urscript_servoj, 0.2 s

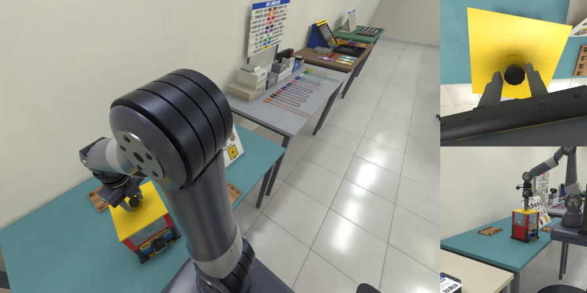R joints -10 15 105 0 60 -3, 397 60 1027, 0 0 -100, 23 -97 0, 39. Torso joints 531. Base. Camera -5 92 1560, 47 -54 -70, -75 -66 0
servoj([-0.1753, 0.2655, 1.8318, -0.0005, 1.0446, -0.0605])
rq_move(164)
set_torso([0.531])
set_base([0.000, 0.000, 0.0000])

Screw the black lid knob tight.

servoj([-0.1759, 0.2639, 1.8317, -0.0015, 1.0462, -0.5433])
